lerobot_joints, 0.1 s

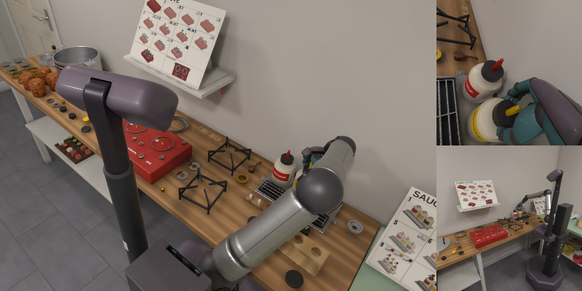R joints 37 38 42 80 5 46 -56, 631 -1 136, -1 -1 -100, 70 71 -1, 46, tips 14 15 124, 24 76 125, 6 77 125, -10 40 58, -21 40 52. Torso joints 617. Base. Camera -252 -216 942, 61 46 -65, 64 -77 5
{"j1.pos": 37.0, "j2.pos": 38.1, "j3.pos": 41.8, "j4.pos": 80.3, "j5.pos": 5.5, "j6.pos": 45.6, "j7.pos": -55.5, "grip.pos": 48, "thumb_x.pos": 14.1, "thumb_y.pos": 15.3, "thumb_z.pos": 124.2, "index_x.pos": 24.0, "index_y.pos": 75.9, "index_z.pos": 125.1, "middle_x.pos": 6.3, "middle_y.pos": 76.5, "middle_z.pos": 125.0, "ring_x.pos": -9.5, "ring_y.pos": 40.4, "ring_z.pos": 57.8, "little_x.pos": -21.2, "little_y.pos": 40.4, "little_z.pos": 52.0, "t1.pos": 616.5, "forward.pos": 0.0, "left.pos": 0.0, "turn_left.pos": 0.0}

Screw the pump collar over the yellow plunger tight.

{"j1.pos": 20.8, "j2.pos": 26.5, "j3.pos": 21.4, "j4.pos": 91.1, "j5.pos": 0.8, "j6.pos": 28.1, "j7.pos": -17.0, "grip.pos": 32, "thumb_x.pos": 16.4, "thumb_y.pos": 28.2, "thumb_z.pos": 122.2, "index_x.pos": 23.6, "index_y.pos": 73.3, "index_z.pos": 125.0, "middle_x.pos": 6.2, "middle_y.pos": 72.3, "middle_z.pos": 124.3, "ring_x.pos": -9.6, "ring_y.pos": 41.0, "ring_z.pos": 57.4, "little_x.pos": -21.0, "little_y.pos": 40.8, "little_z.pos": 51.6, "t1.pos": 616.3, "forward.pos": 0.0, "left.pos": 0.1, "turn_left.pos": 0.0}
